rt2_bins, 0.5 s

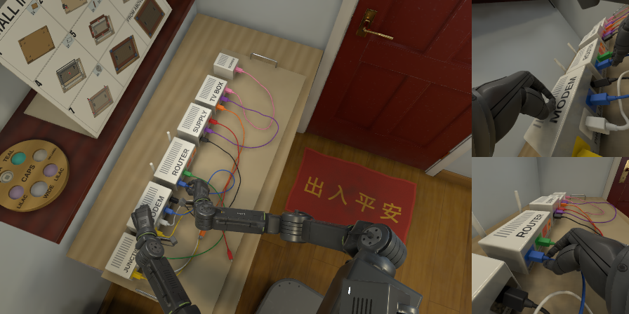R 681 -175 48, 68 5 -73, 12 -99 4, 0, tips 11 34 103, 14 46 105, 6 37 55, -8 35 49, -18 35 44. L 732 -13 99, 37 -31 -88, -67 57 -48, 0, tips 14 -39 98, 13 -49 105, 5 -37 59, -8 -34 52, -18 -33 47. Base. Camera 307 168 1397, 20 -36 -91, -85 -53 3

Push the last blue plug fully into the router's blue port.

0 119 128 150 129 128 141 210 128 119 130 127 138 129 128 127 131 128 128 130 128 127 130 118 127 164 128 128 128 247 127 129 130 127 121 130 128 128 130 128 128 130 128 128 128 128 128 128
